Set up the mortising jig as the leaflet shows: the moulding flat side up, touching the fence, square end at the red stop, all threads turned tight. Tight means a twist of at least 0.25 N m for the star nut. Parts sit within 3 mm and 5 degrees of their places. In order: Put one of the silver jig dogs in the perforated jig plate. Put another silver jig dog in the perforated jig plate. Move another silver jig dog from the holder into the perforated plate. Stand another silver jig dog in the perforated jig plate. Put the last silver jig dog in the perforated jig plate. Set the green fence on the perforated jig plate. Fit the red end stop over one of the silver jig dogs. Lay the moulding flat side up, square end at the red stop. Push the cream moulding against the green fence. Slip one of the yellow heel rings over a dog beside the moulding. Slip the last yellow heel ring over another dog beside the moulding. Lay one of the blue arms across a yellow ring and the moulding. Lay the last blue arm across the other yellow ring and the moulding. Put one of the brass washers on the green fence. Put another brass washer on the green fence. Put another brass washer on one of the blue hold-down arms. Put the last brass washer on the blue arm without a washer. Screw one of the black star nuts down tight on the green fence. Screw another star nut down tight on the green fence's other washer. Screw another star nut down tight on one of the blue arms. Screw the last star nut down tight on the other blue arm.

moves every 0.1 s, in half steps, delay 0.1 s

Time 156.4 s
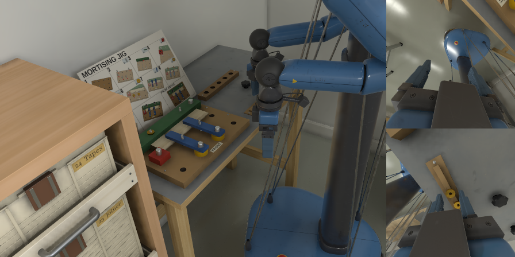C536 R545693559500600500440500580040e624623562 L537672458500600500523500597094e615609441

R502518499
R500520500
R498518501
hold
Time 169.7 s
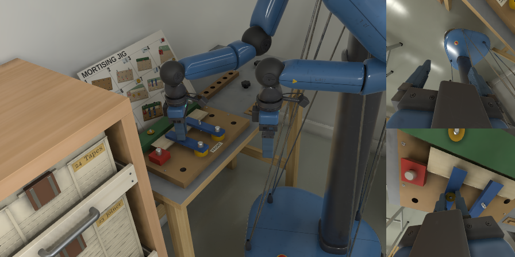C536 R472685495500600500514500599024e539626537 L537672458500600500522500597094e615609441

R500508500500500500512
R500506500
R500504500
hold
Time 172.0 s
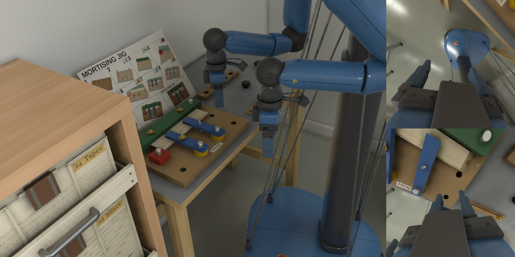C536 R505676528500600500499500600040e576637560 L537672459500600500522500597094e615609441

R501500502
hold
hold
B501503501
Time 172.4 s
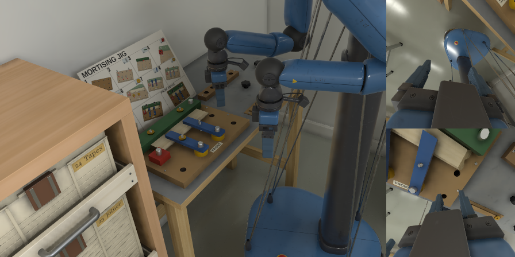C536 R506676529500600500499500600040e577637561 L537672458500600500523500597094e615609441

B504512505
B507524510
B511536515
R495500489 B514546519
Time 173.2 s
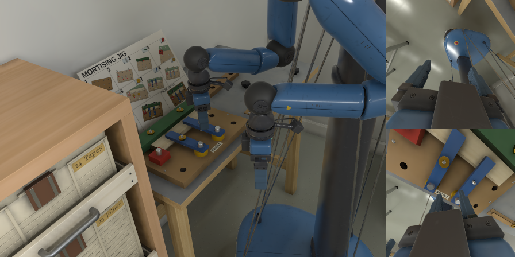C536 R489676493500600500490500599040e558637535 L526672426500600500514500599094e606609418

B515552522
B513546519
B511537516
B508526511
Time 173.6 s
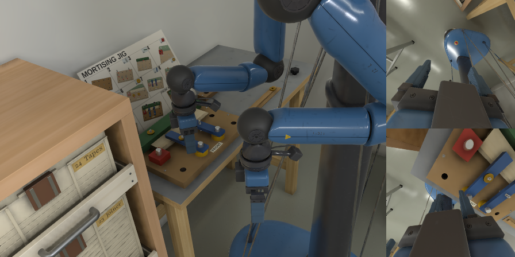C536 R479676466500600501483499599040e545637511 L520673401500600500507500600094e600609399

B504513506
hold
hold
hold
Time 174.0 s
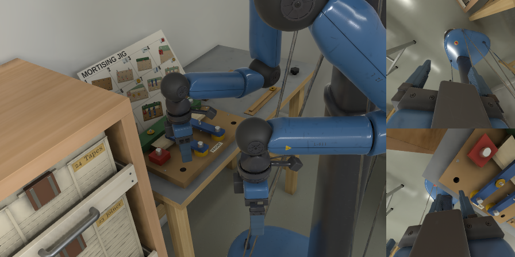C536 R476676460500600501482499598040e541637503 L519673396500600500506500600094e599609392

hold
hold
hold
hold
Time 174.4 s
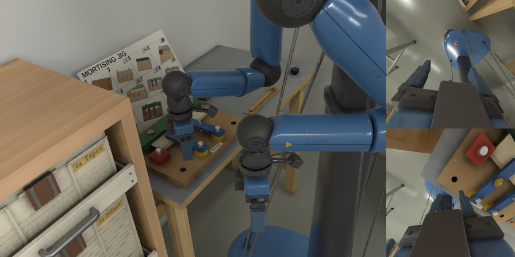C536 R477676460500600500482500598040e541637504 L519672396500600500506500600094e599609393

hold
hold
hold
R501500506
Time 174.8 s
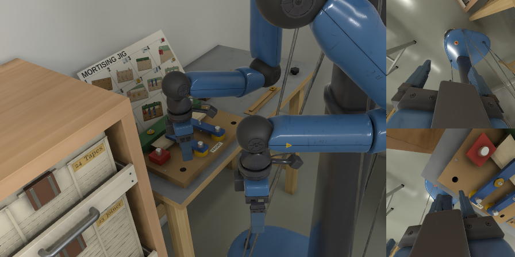C536 R477676460500600500482500598040e541637504 L519672396500600500506500600094e599609392

R500500515
R502500543500496500500
R503500573500494500500
R504500601500494500500
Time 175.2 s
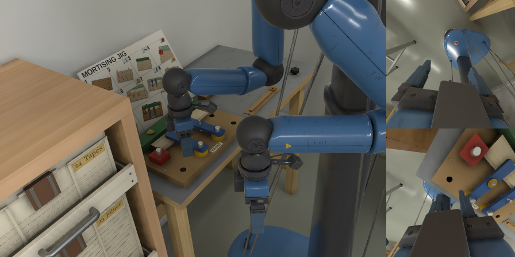C536 R477676467500600500480500598040e543637505 L519672396500600500506500600094e599609392

R506500620500492500500
R505500627500492500500
R505500627503492501500
R507500626503492501500
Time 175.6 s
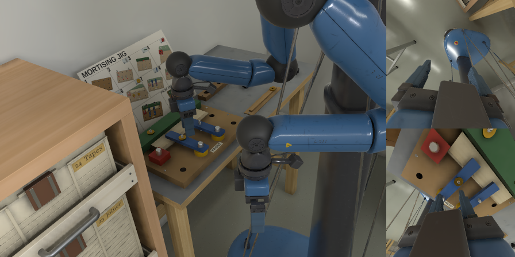C536 R478676493500600499474501597040e554636506 L519672396500600500506500600094e599609393

R508502628502490499500
R510504629502490499500
R515504629503492501500
R521504629503492501500
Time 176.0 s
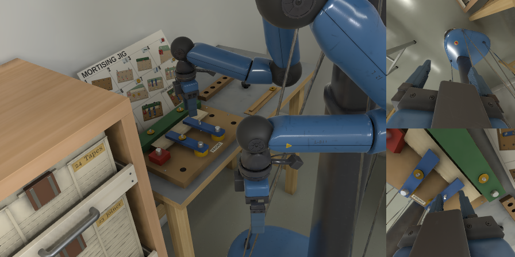C536 R480677521500600499468501595040e555635499 L519672396500600500506500600094e599609392

R528506628504490498500
R537508624504490498500
R548510619502490499500
R562514612502488499500
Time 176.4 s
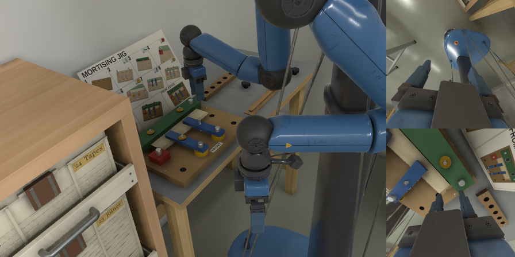C536 R487678548500600499461501592040e548636497 L519672396500600500506500600094e599609392

R576516604502488499500
R589518594502490499500
R601520582504490498500
R609520567504490498500
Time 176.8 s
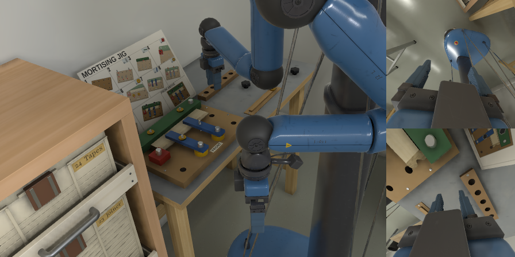C536 R505682569500600499454501589040e542637500 L519672396500600500506500600094e599609392

R616520553502490499500
R622520537502490499500
R626520526502490499500
R628522512501490497500
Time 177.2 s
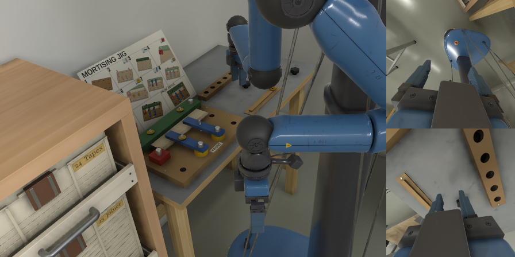C536 R530687579499600500447500585040e540637501 L519672396500600500506500600094e599609392

R624520503501490497500
R609518492501490497500
R588516491501492497500
R556514492
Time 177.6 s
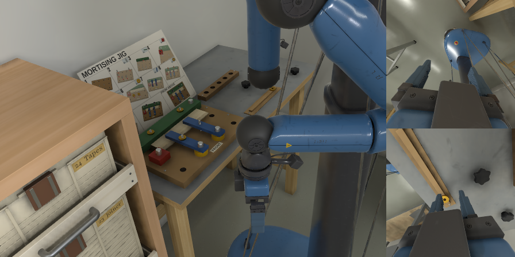C536 R555691579499600500441499581040e540637501 L519672396500600500506500600094e599609392

R528510498
R509506500
hold
R500500500
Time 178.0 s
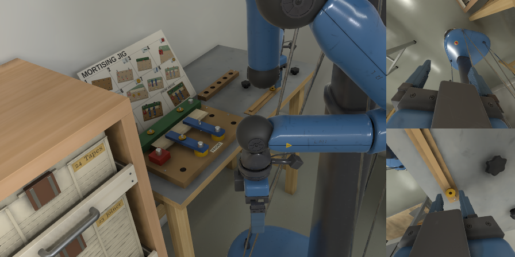C536 R561693579500600500440500580040e540637502 L519672396500600500506500600094e599609392

hold
R500502500
R499510498
R499518498
R498520501
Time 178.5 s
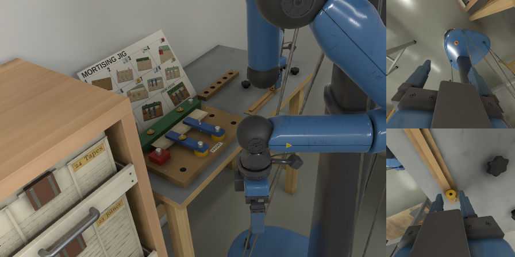C536 R561694578500600500440500580040e539637501 L519672396500600500506500600094e599609392

R498516501
R500510500
hold
hold
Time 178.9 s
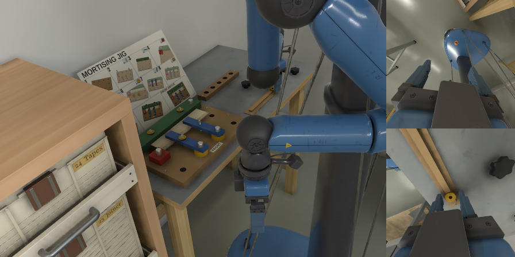C536 R561697579500600500440500580040e539637501 L519672396500600500506500600094e599609392

R500498500500500500475
R500500500
hold
hold
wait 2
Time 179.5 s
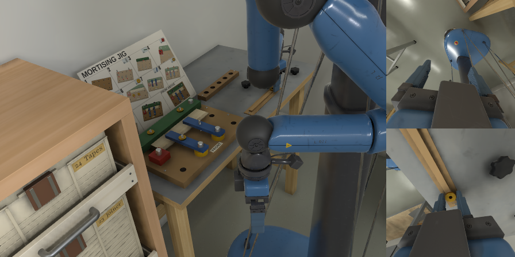C536 R561697579500600500440500580025e539637501 L519672396500600500506500600094e599609392

hold
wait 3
R500494500
R499486498
R494480501
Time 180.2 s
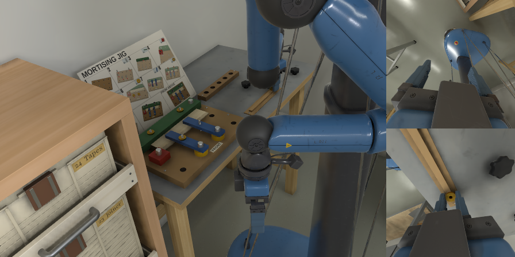C536 R561697579500600500440500580024e539637501 L519672396500600500506500600094e599609392

R483478501500504500500
R460478503500510500500
R432478505500514500500
R408476505498518501500
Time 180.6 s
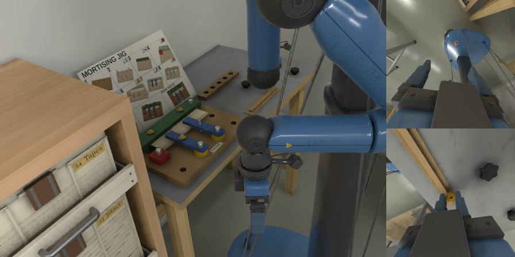C536 R554692579501600500444500583024e539637501 L519672396500600500506500600094e599609392

R390476504499520503500
R382476501501520502500
R381476495501520502500
R381476486501520502500
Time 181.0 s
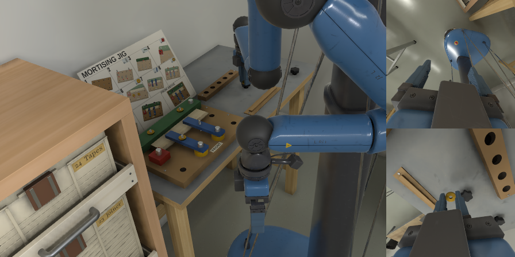C536 R530687579501600500457500590024e540637500 L519672396500600500506500600094e599609392

R384478478499520503500
R388478465499522503500
R391480453499522503500
R400482435498520501500
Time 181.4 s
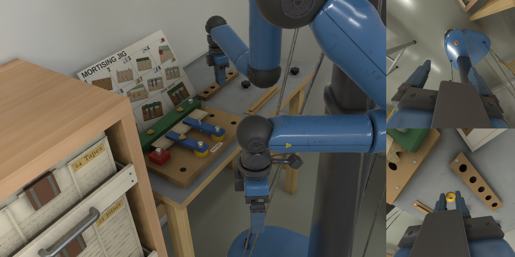C536 R506682573500600500472500596024e540637502 L519672396500600500506500600094e599609392

R415482420498520501500
R432484404501522502500
R449490393501522502500
R467494388498520501500
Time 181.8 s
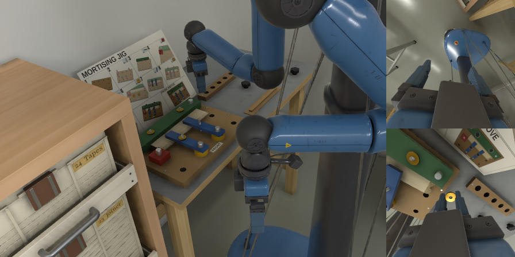C536 R488679555501600501488499599024e543637500 L519672396500600500506500600094e599609392

R482496383496520502500
R495500382498520501500
R502504385498520501500
R507508400498520501500
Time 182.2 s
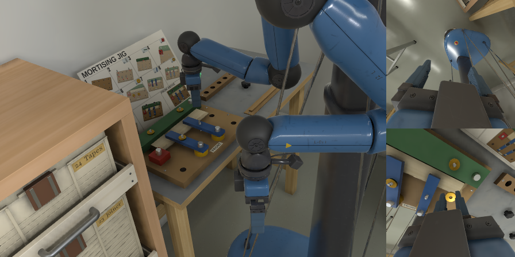C536 R485678529501600501503499600024e554635496 L519672396500600500506500600094e599609392

R510512421498518501500
R507512448498512501500
R504512474498506501500
hold
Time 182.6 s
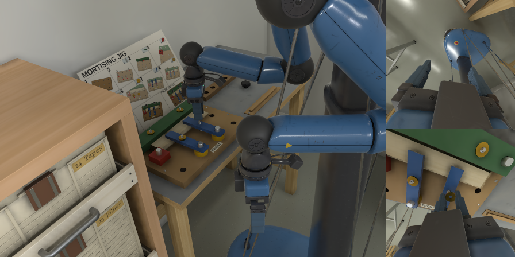C536 R487680514500600500514500599024e564633498 L519672396500600500506500600094e599609392

R499502498
hold
hold
R502500499
R502504499
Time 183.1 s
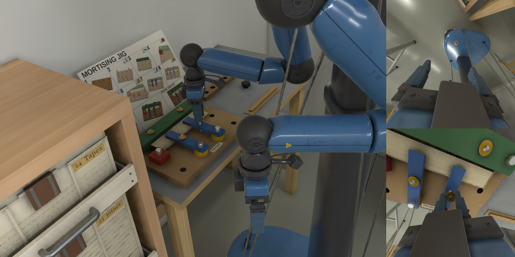C536 R487681514500600500514500599024e564633498 L519672396500600500506500600094e599609392

R502508499
R500510500
R500510500
R500510500
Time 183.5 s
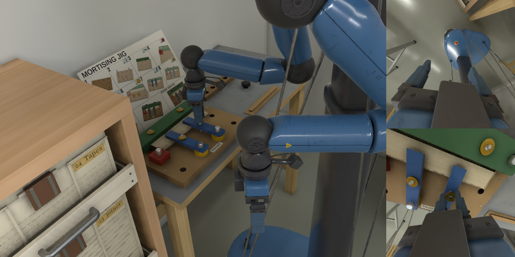C536 R487683514500600500514500599024e565633498 L519672396500600500506500600094e599609392

R500510500
R500510500
R500510500
R500508500
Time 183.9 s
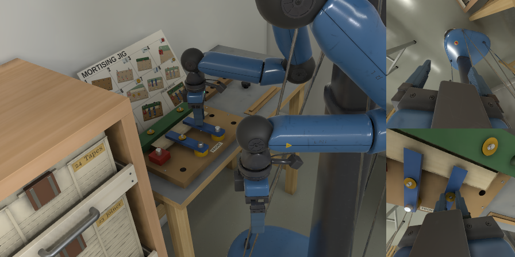C536 R487685514500600500514500599024e565633498 L519672396500600500506500600094e599609392

R500508500500500500512
R500506500
hold
R500500500
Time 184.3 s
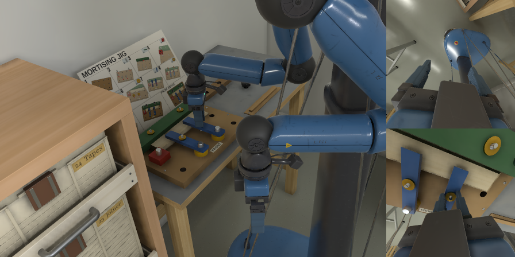C536 R487687514500600500514500599034e565633498 L519672396500600500506500600094e599609392

hold
hold
R500500500
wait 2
R500484500
R499468498500500500516
R493462499500498500500
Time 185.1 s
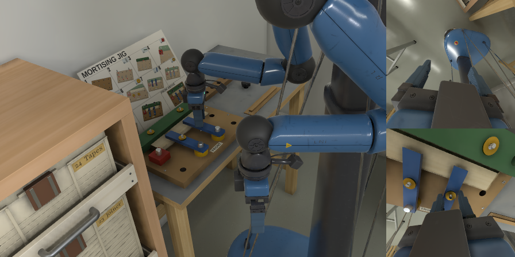C536 R487684514500600500514500599036e565633498 L519672396500600500506500600094e599609392

R486464498500494500500
R461468491500486500500
R432472485500480500500
R409476480500474500500
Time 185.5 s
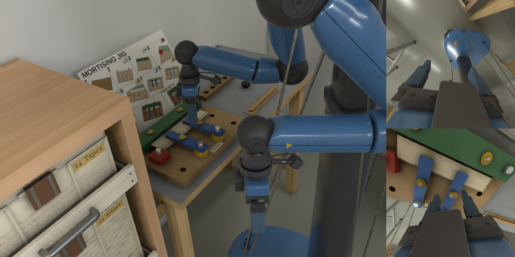C536 R481677512500600500507500600052e560634500 L519672396500600500506500600094e599609392

R394476474500472500500
R387476470500470500500
R387478468500470500500
R387476468500472500500
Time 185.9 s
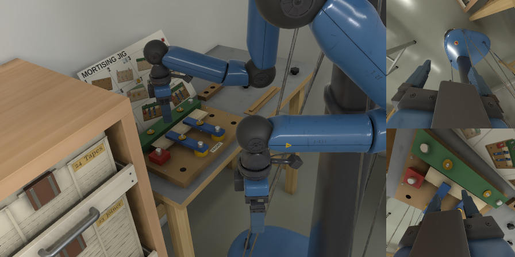C536 R457672506500600500485500599052e537637503 L519672396500600500506500600094e599609392

R386476471498472501500
R385480475498470501500
R385486480500470500500
R386500486501472502500
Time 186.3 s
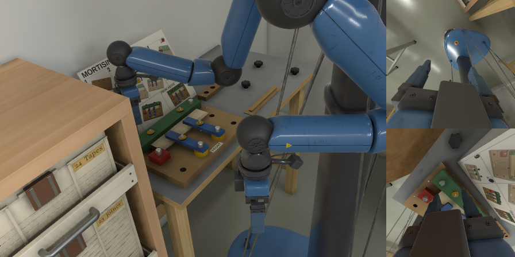C536 R432667500501600500463500593052e511632503 L519672396500600500506500600094e599609392

R388520491499472503500
R403550498499474503500
R420578503501476502500
R452590504501484502500
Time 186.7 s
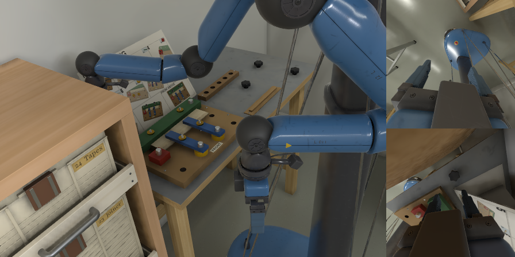C536 R409675499501600500445500583052e490622501 L519672396500600500506500600094e599609392

R476584504499492503500
R493558503
R501532502
hold
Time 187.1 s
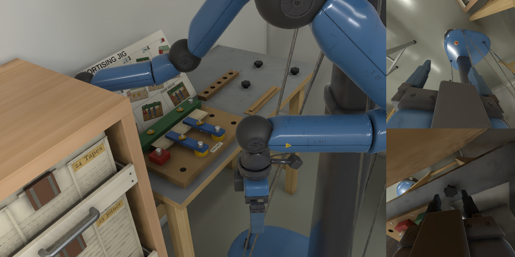C536 R404690499500600500440500580052e482616501 L519672396500600500506500600094e599609392

R503504501500500500500
hold
hold
R500510500
R500520500
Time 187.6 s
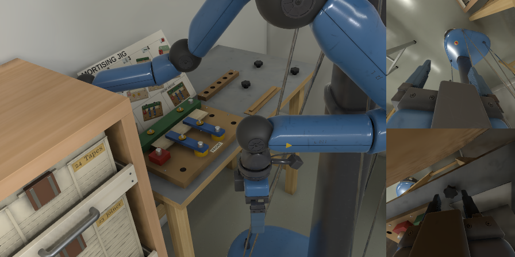C536 R404691499500600500440500580052e482616502 L519672396500600500506500600094e599609392

R500526500
R500528500
R500524500
R500516500
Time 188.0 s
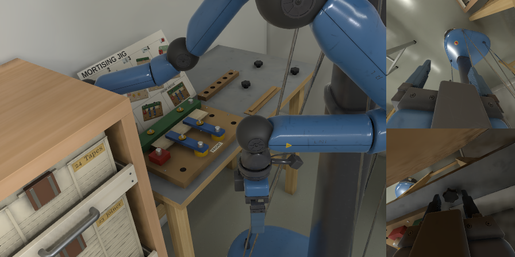C536 R404696499500600500440500580052e481615501 L519672396500600500506500600094e599609392

hold
R500502500
R500500500500500500475
R500500500
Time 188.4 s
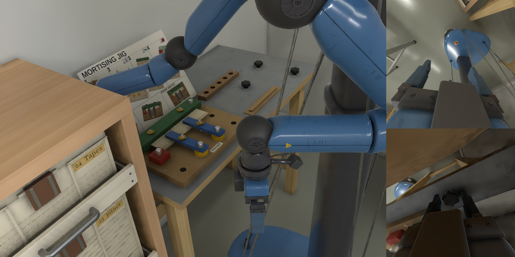C536 R404698499500600500440500580052e480614501 L519672396500600500506500600094e599609392

hold
hold
R500500500
hold
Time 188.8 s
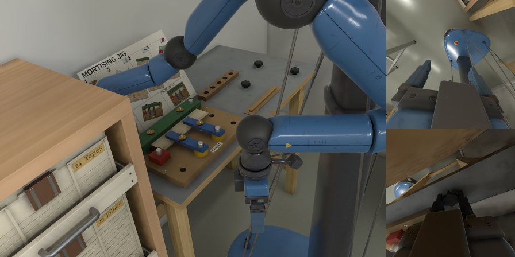C536 R404698499500600500440500580036e479614501 L519672396500600500506500600094e599609392

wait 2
R500482500
R500462500500498500500
R504436500500492500500
R510414502500482500500
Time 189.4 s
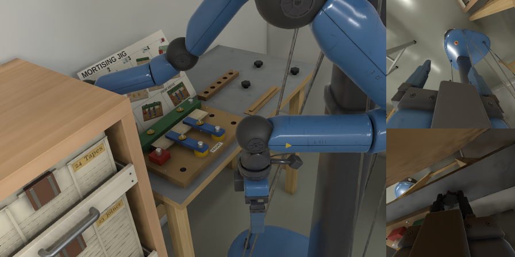C536 R404695499500600500439500580036e481615501 L519672396500600500506500600094e599609392

R524404504500458500500
R538408507500434500500
R552426509501416497500
R562446511501408497500
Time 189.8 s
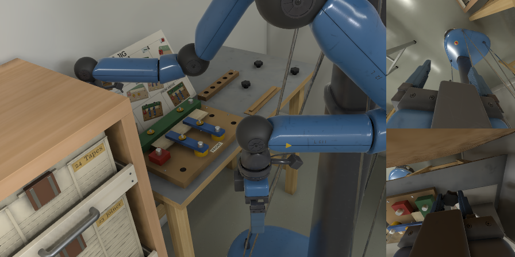C536 R409675500499600500418499558036e489621502 L519672396500600500506500600094e599609392

R565472512499406498500
R568494513499404498500
R568510513502404499500
R567520511500404500500
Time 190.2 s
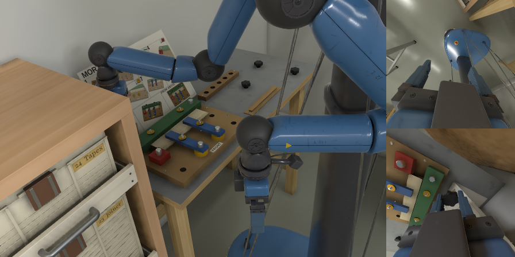C536 R423668502500600500400500491036e500628503 L519672396500600500506500600094e599609392

R565528512500404500500
R562532511500406500500
R555532510500414500500
R545530508500422500500
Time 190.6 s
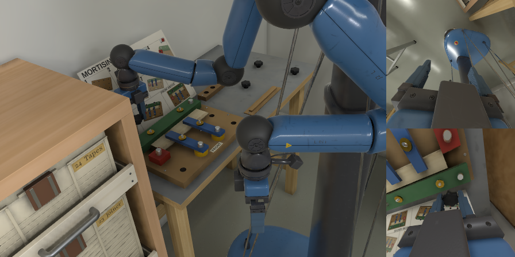C536 R437673505500600500431500427036e515633504 L519672396500600500506500600094e599609392

R528524505502446499500
R513516500502472499500
R504508500500490500500
hold
